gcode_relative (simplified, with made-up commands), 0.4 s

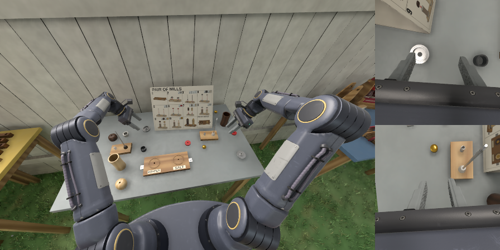R 478 -323 161, 2 52 -86, 100 -4 0, 36. L 646 212 115, -1 -51 -86, -100 0 1, 76. Base. Camera 52 -13 697, 67 -11 -73, -15 -99 0

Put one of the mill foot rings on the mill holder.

T1 G91 G1 X56.7 Y3.9 Z-49.1 A11.4 B-0.5 C-4.4 S36.2
T2 G91 G1 X29.4 Y4.6 Z-38.5 A-4.6 B-0.4 C7.0 S76.0
